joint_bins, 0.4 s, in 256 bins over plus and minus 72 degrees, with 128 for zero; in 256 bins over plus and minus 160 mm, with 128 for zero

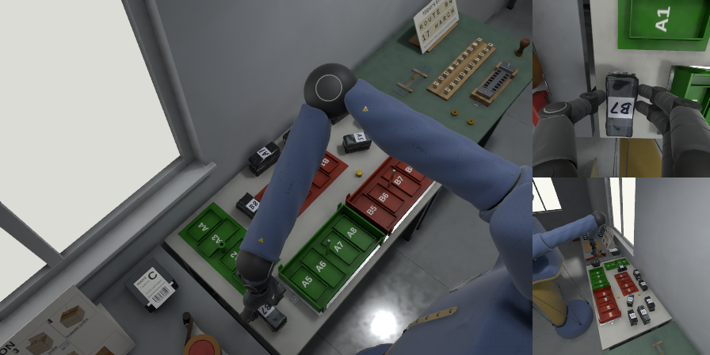R joints 104 -12 -122 108 -53 3 -68, 507 239 65, 0 0 -100, 8 -100 0, 49, tips 0 -37 176, 15 35 178, -15 35 178. Torso joints 757. Base. Camera 153 425 1402, 44 -31 -84, -64 -76 -6

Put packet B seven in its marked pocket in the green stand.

133 133 133 134 125 131 135 55 128 134 126 128 124 127 128 124 127 128 128 128 128
